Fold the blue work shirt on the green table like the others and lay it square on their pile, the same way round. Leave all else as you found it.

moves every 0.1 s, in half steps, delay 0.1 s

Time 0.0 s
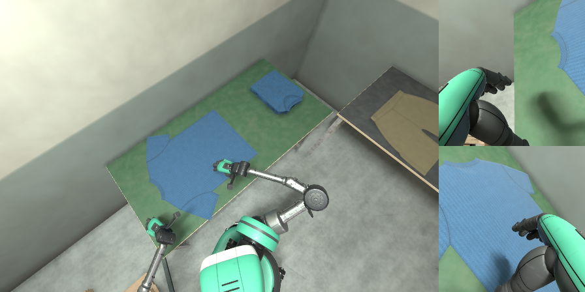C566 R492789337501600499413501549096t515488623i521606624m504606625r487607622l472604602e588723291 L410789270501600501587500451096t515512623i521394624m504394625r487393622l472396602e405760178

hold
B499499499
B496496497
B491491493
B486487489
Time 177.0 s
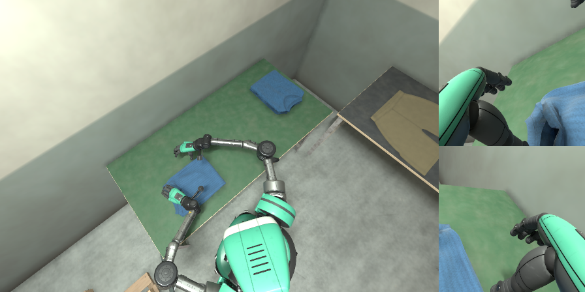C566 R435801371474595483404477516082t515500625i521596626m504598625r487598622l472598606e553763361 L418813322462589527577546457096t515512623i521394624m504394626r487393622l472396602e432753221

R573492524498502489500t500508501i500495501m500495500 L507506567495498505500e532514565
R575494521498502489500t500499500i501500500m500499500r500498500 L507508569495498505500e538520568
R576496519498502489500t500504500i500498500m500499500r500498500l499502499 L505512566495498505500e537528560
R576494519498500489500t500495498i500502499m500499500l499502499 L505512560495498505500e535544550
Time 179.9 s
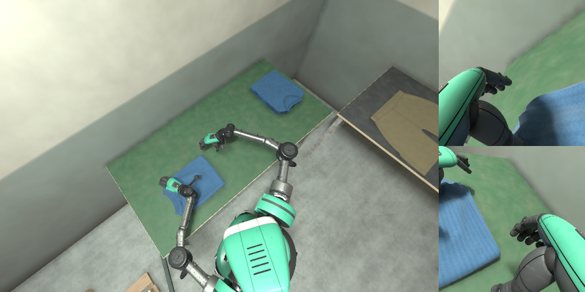C566 R471800381491598480402495519080t515499624i521594625m504594625r488595622l473592608e577761357 L406826335456588517576547455096t515512623i521394624m504394626r487393622l472396602e439780231

L477502481
L479502482
L478502479
L479500482
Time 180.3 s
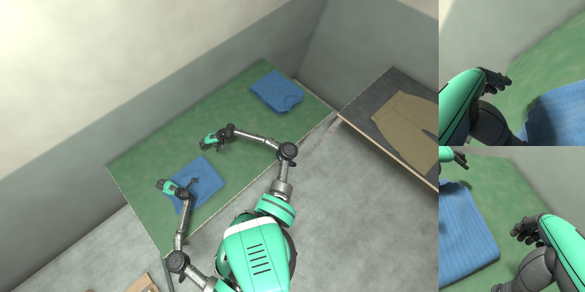C566 R471800381491598480402495519080t515499624i521594625m504594625r488595622l473592608e577761357 L401826331456588517576547455096t515512623i521394624m504394626r487393622l472396602e437780227

L479500482
L479502482e491492486
L477502481
L481500484
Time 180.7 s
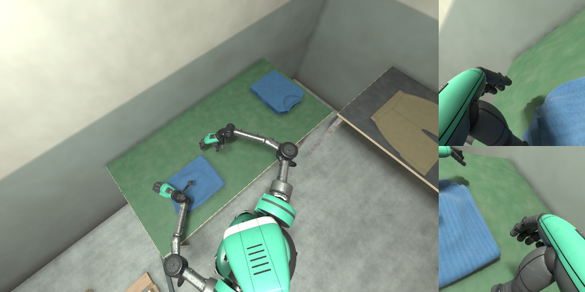C566 R471799381491598480402495519080t515499624i521594625m504594625r488595622l473592608e577761357 L396827327455588517576547455096t515512623i521394624m504394626r487393622l472396602e435779223

L484502487
L488500489
L493500493
hold
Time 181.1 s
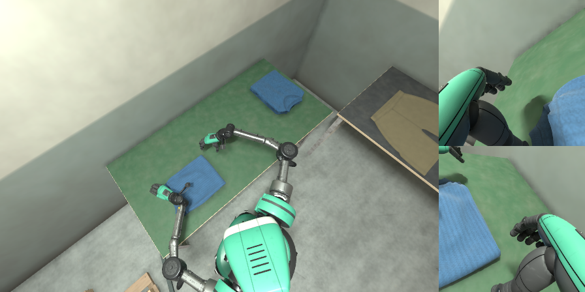C566 R471800381491598480402495519080t515499624i521594625m504594625r488595622l473592608e577761357 L393827325456588517576547455096t515512623i521394624m504394626r487393622l472396602e434779221

hold
L498498500
hold
hold
hold
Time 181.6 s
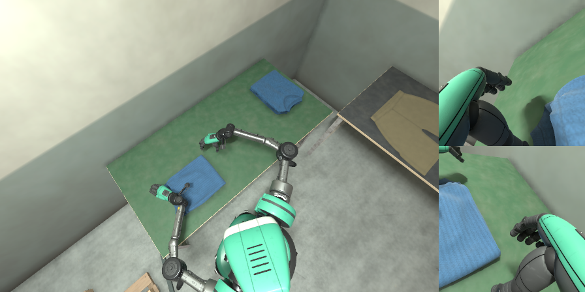C566 R471800381491598480402495519080t515499624i521594625m504594625r488595622l473592608e577761357 L393827325456588517576547455096t515512623i521394624m504394626r487393622l472396602e434779221

L504492499498502498500
L511482498497506493500
L515474497496508489500
L519470496495510485500
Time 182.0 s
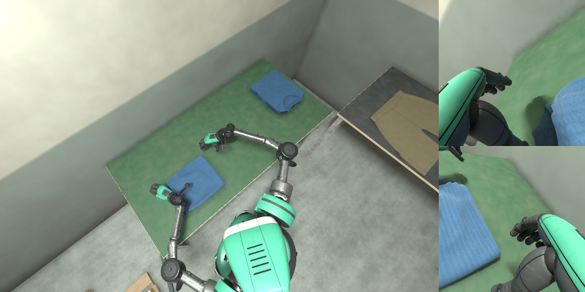C566 R471800381491598480402495519080t515499624i521594625m504594625r488595622l473592608e577761357 L395824324460590517576543451096t515512623i521394624m504394626r487393622l472396602e432777219

L523468496494512480500
L531472498494514480500
L541482500493514482500
L546494503491512482500e496484499
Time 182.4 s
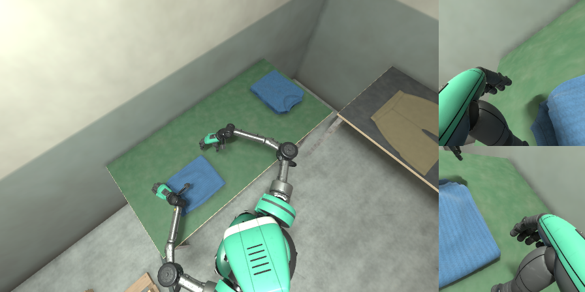C566 R471800381491598480402495519080t515499624i521594625m504594625r488595622l473592608e577761357 L403819324474595515576530442096t515512623i521394624m504394626r487393622l472396602e431774216

L552500506491512484500
L555502511492512486500
L559502513492512486500
L561506512491510486500
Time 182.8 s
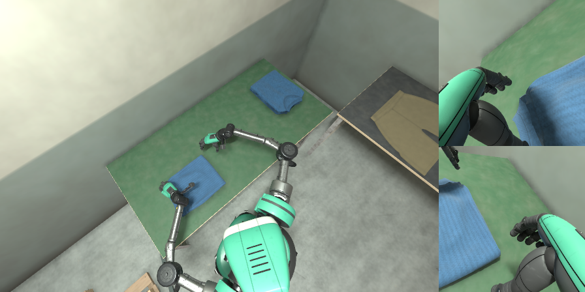C566 R471800381491598480402495519080t515499624i521594625m504594625r488595622l473592608e577761357 L415819326486598511573518434096t515512623i521394624m504394626r487393622l472396602e431772218

L559508513492510488500
R500500500 L554510515492512490500
L548514513490510490500
L542518514490510490500
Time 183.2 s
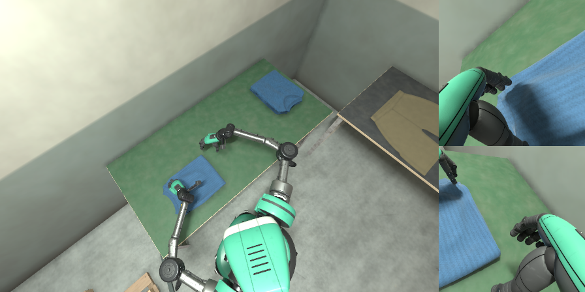C566 R471800381491598480402495519080t515499624i521594625m504594625r488595622l473592608e577761357 L427822328495600505568507427096t515512623i521394624m504394626r487393622l472396602e433773223

L532532512491512492500e511506518
L524544511493510493500e511510514
L513544505497506495500
L504538501
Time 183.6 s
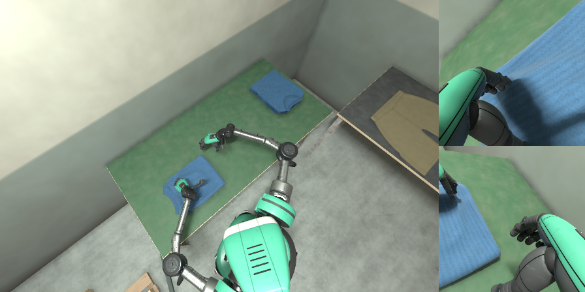C566 R471800381491598480402495519080t515499624i521594625m504594625r488595622l473592608e577761357 L433830330500600500563500423096t515512623i521394624m504394626r487393622l472396602e435775226

L500530498
L500520500
L500510500
L500504500
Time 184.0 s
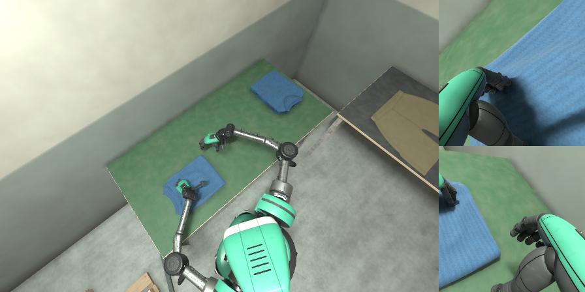C566 R471800381491598480402495519080t515499624i521594625m504594625r488595622l473592608e577761357 L433835330500600500563500422096t515512623i521394624m504394626r487393622l472396602e436778226

Lm500499500
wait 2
L500504498i499500500m501499499
L500508498502500502500
L500510500
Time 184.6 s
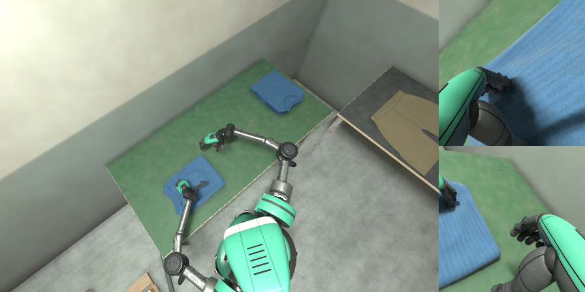C566 R471800381491598480402495519080t515499624i521594625m504594625r488595622l473592608e577761357 L433835330499600501563501422096t515512623i521394624m504393625r487393622l472396602e436778226

L500510500
hold
L498506498m500500501
L495506493500500500500
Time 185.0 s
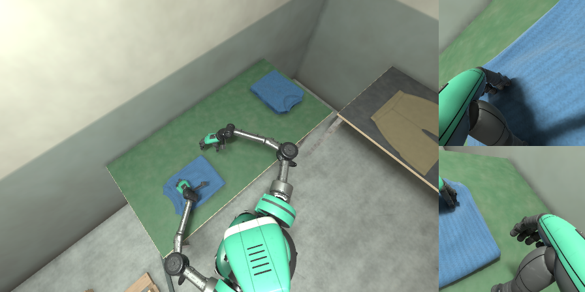C566 R471800381491598480402495519080t515499624i521594625m504594625r488595622l473592608e577761357 L433836330499600501563502422096t515513623i521394624m504393625r487393622l472396602e436779226

L490506488
L487506483t500499500m499501500
L487506481t499499500
L487506481
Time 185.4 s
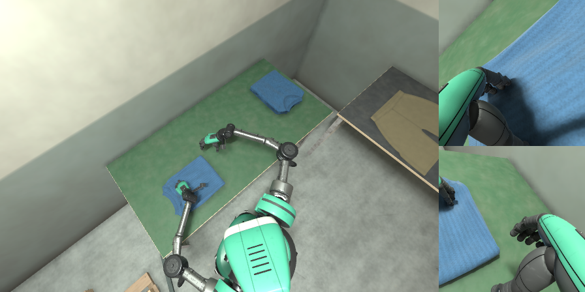C566 R471800381491598480402495519080t515499624i521594625m504594625r488595622l473592608e577761357 L431836328499600502563502422096t516512623i521394624m505393625r487393622l472396602e435779223

L487506483i501500500
L487506483m499501501
L487506483t498499500i501501500
Lm499502501
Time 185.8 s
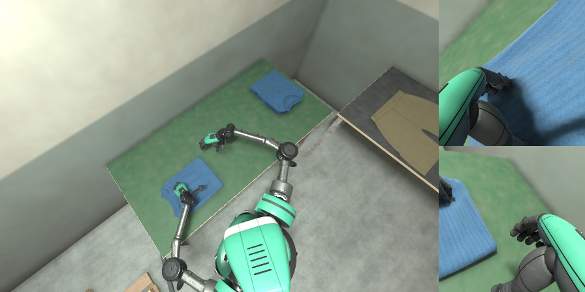C566 R471800381491598480402495519080t515499624i521594625m504594625r488595622l473592608e577761357 L429836325499600502563502422096t516512623i521395624m504393625r487393622l472396602e433779220

Lt498498500
L497506495t498498500
Lt498498500i500497499m498501500
Lt499497500
L498506498i500497499
hold
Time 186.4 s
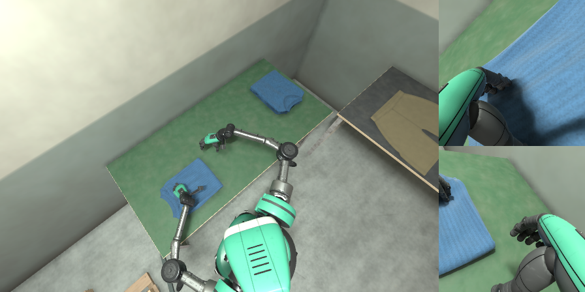C566 R471800381491598480402495519080t515499624i521594625m504594625r488595622l473592608e577761357 L428836324499600502563502422096t515509622i521394624m504393625r487393622l472396602e433779219

Lt499498501i500498499m499502501
hold
hold
Lt500498500i501498499
Li501497499
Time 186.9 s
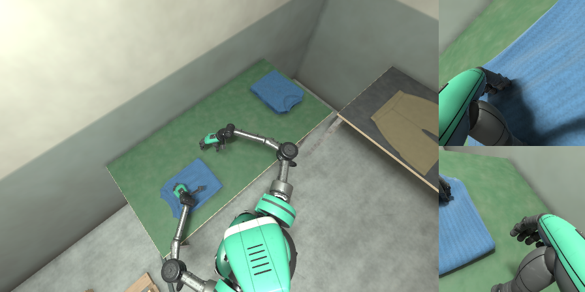C566 R471800381491598480402495519080t515499624i521594625m504594625r488595622l473592608e577761357 L428836324499600502563502422096t515509623i521395625m504393626r487393622l472396602e433779219

Lm499502500
hold
Lt500498501
hold
Lm500503501
Lt500499500
hold
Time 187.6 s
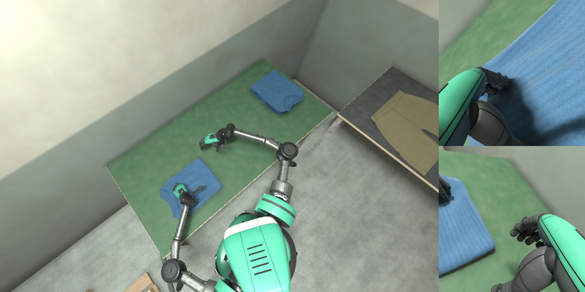C566 R471800381491598480402495519080t515499624i521594625m504594625r488595622l473592608e577761357 L428836324498600502563502422096t515509623i521394624m504393625r487393622l472396602e433779219

Lt501499500
Li501500500
hold
hold
Lm499503500
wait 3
Li500499499m499503501
hold
hold
Li500497499
Lm499502501
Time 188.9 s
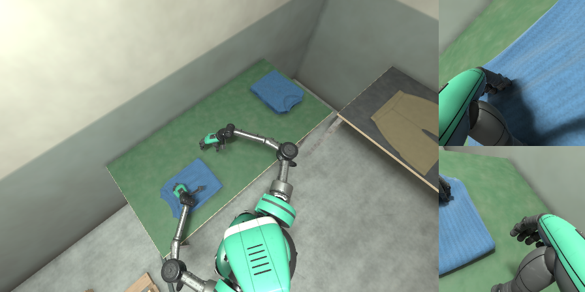C566 R471800381491598480402495519080t515499624i521594625m504594625r488595622l473592608e577761357 L428836324498600502563503422096t516510623i521396625m504394625r487393622l472396602e433779219

hold
Li500498499
hold
hold
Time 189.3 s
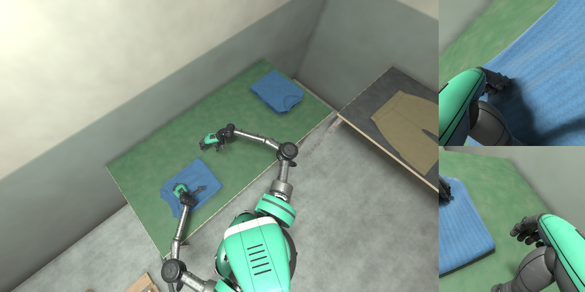C566 R471800381491598480402495519080t515499624i521594625m504594625r488595622l473592608e577761357 L428836324498600502563503422096t516510623i521394624m504394625r487393622l472396602e433779219

hold
hold
Lm499502500
Li501497498
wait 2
L495506493i501496498
L490506488i501495498e494494491
L483506480
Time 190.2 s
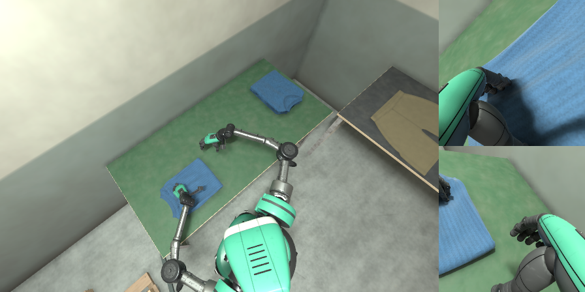C566 R471800381491598480402495519080t515499624i521594625m504594625r488595622l473592608e577761357 L428836323498600502563503422096t517509623i521394624m504394625r487393622l472396602e432779218

L479506473t499498500i501495497
L476506467t498498501
L473506460
L472506458
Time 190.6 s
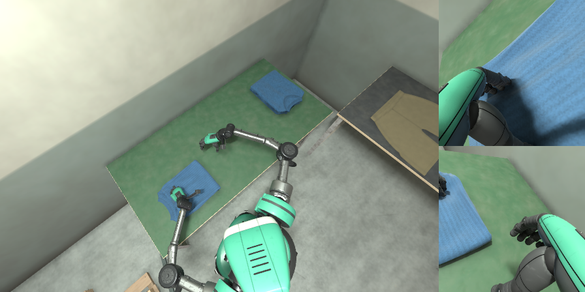C566 R471800381491598480402495519080t515499624i521594625m504594625r488595622l473592608e577761357 L423836317498600502563503422096t517509623i522393624m504394625r487393622l472396602e430778212

L470506457t497499500
L470506457i500495498m500502501
L470506457i500495497e491492462
L469506459
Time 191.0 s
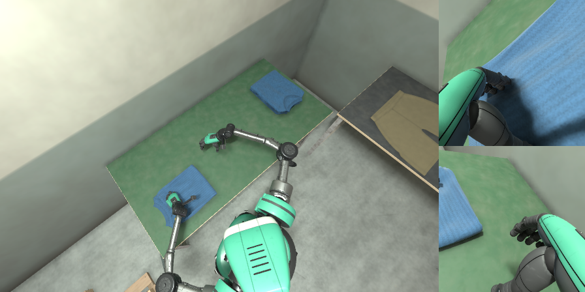C566 R471800381491598480402495519080t515499624i521594625m504594625r488595622l473592608e577761357 L417836309498600502563503422096t516508623i522391623m504393625r487393622l472396602e428777204

L469506459
L472506458i500497498
L472506458
L472506458
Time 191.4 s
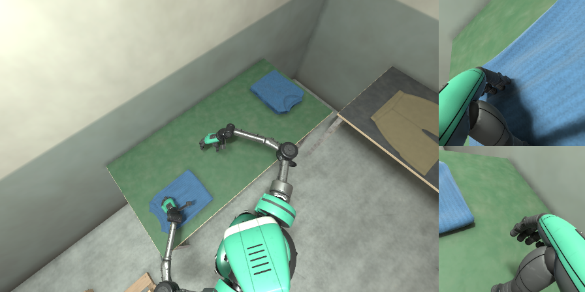C566 R471800381491598480402495519080t515499624i521594625m504594625r488595622l473592608e577761357 L411836301498600502563503422096t516508623i521392623m504393625r487393622l472396602e427777195

L470506457
L470506457
L470506457e500492467
L470506457e500490467
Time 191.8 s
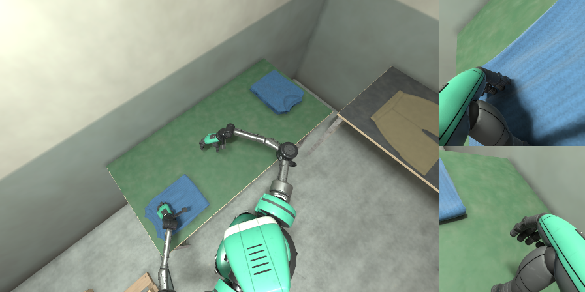C566 R471800381491598480402495519080t515499624i521594625m504594625r488595622l473592608e577761357 L405836292498600502563503422096t515508623i521392623m504393625r487393622l472396602e427776188

L470506457m499503500
L472508458
L472506458
L470506457
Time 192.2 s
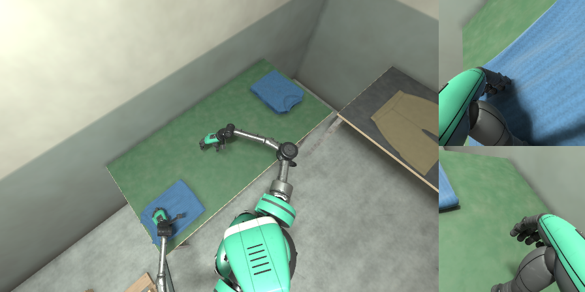C566 R471800381491598480402495519080t515499624i521594625m504594625r488595622l473592608e577761357 L399836284498600502563503422096t515508623i521393623m504394625r487393622l472396602e427775180

L470506457i500496498m499502501
L470506457
L472506458
L470506457i500496498
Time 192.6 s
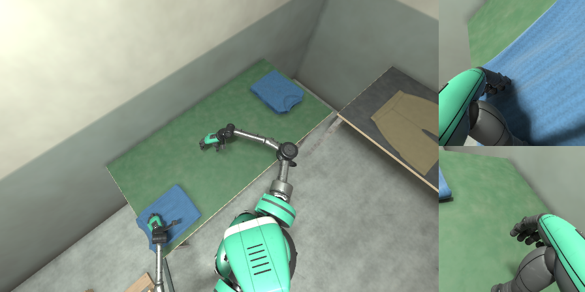C566 R471800381491598480402495519080t515499624i521594625m504594625r488595622l473592608e577761357 L393836276498600502563503422096t515508623i521393623m504394625r487393622l472396602e429774174

L469506459
L473506462m500502500
L478508467e503490484
L485508475e502492490
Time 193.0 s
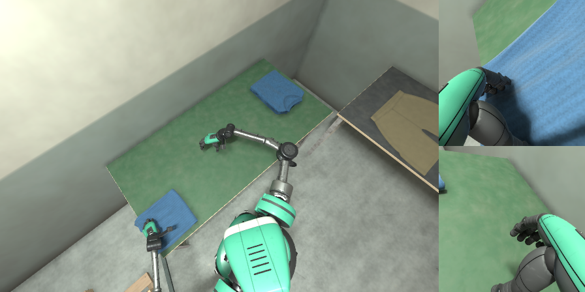C566 R471800381491598480402495519080t515499624i521594625m504594625r488595622l473592608e577761357 L388836269498600502563503422096t515508623i521393623m504394625r487393622l472396602e430773169

L487506481
L492506488m500501501
hold
hold
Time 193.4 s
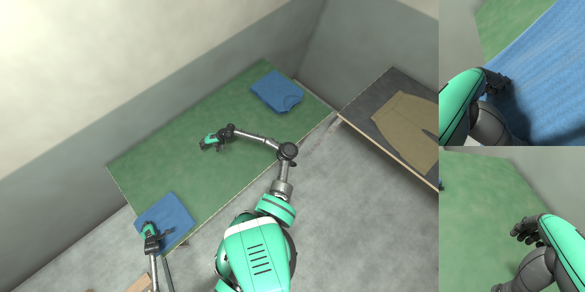C566 R471800381491598480402495519080t515499624i521594625m504594625r488595622l473592608e577761357 L386836267498600502563503422096t516508623i521393623m504394625r487393622l472396602e430772168

hold
hold
hold
hold
Lm499502500
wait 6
Lt499500500
hold
hold
hold
Lt499499500i501495498
hold
Li501496498
Li500499499
Li500500499m499502501
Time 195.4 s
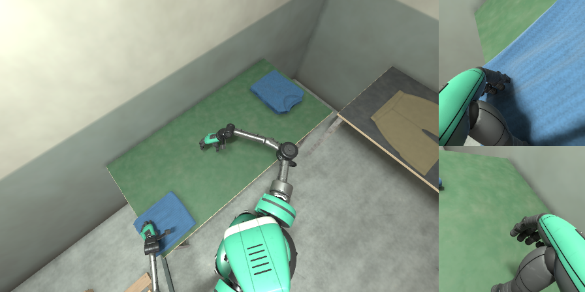C566 R471800381491598480402495519080t515499624i521594625m504594625r488595622l473592608e577761357 L386836267498600502563503422096t516508623i522391623m504394625r487393622l472396602e430772168

Li500499499
Li500499499
hold
hold
Li500497498m500501501
hold
Li500496498
Lm499501500
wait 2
Li500496498
hold
L499498496498498498500i501495497
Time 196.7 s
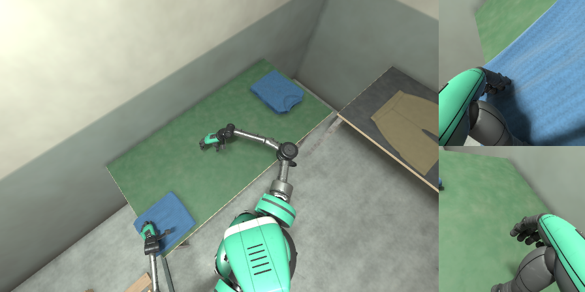C566 R471800381491598480402495519080t515499624i521594625m504594625r488595622l473592608e577761357 L386836267498600502563503422096t516508623i521393624m504394626r487393622l472396602e430772168

L499484496499496496500m500501500
L499468496499494496500
L499452494501490496500t500501500i499500500
L500448492501488496500t500504500i500501501m500499500
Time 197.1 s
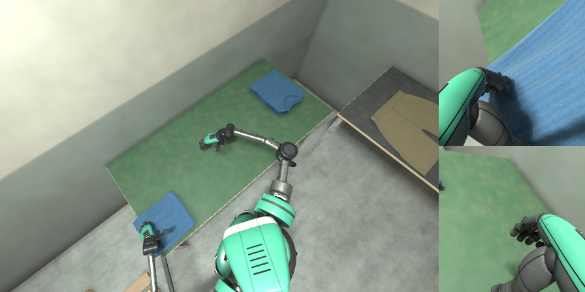C566 R471800381491598480402495519080t515499624i521594625m504594625r488595622l473592608e577761357 L386830265501600502567501425096t515508623i521393624m504394625r487393622l472396602e430770167

L500452490501486494500i500501501m500499500
L498460487502482492500
L497468483502480492500
L494472478502480492500
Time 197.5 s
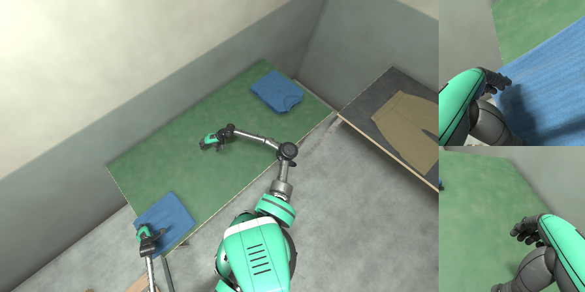C566 R471800381491598480402495519080t515499624i521594625m504594625r488595622l473592608e577761357 L386821263505600503575498434096t515512623i521395625m504394626r487393622l472396602e431767165

L495474475502478492500
L494476470502476492500
L490478466502476490500
L489478461502476490500
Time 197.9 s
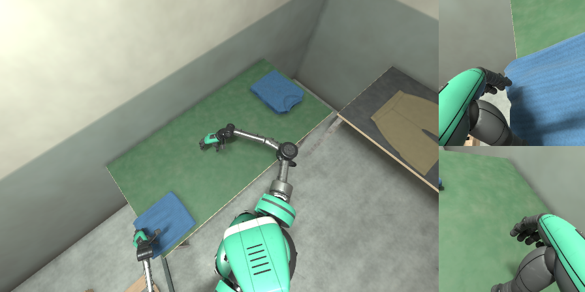C566 R471800381491598480402495519080t515499624i521594625m504594625r488595622l473592608e577761357 L385816256511599506585494448096t515512623i521396625m504394626r487393622l472396602e432766161

L488480459502474490500e507486483
L486484455502472490500
L485486452502472488500
L484488448502470488500
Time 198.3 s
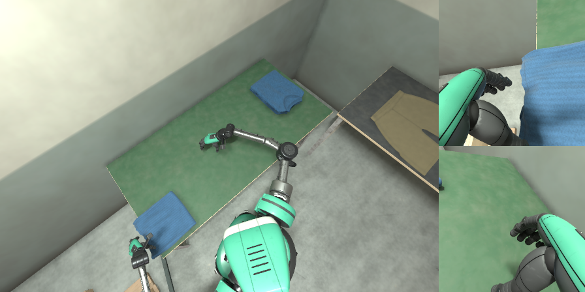C566 R471800381491598480402495519080t515499624i521594625m504594625r488595622l473592608e577761357 L382812247517598511593488467096t515512623i521396625m504394626r487393622l472396602e435764156

L482488444502468488500
L481490439504466489500
L480492437504466489500
L483496442504470491500
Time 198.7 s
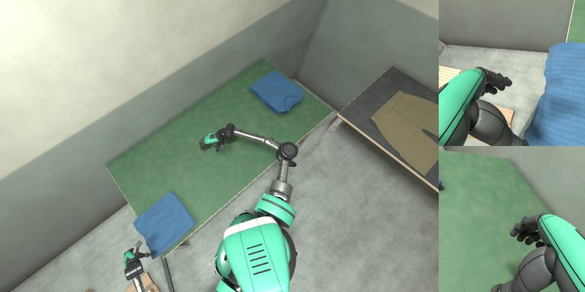C566 R471800381491598480402495519080t515499624i521594625m504594625r488595622l473592608e577761357 L378810234522596519597480490096t515512623i521396625m504394626r487393622l472396602e438763150

L486498448503474493500
L488498459503478493500
L492498470503484494500
L495500483500492498500
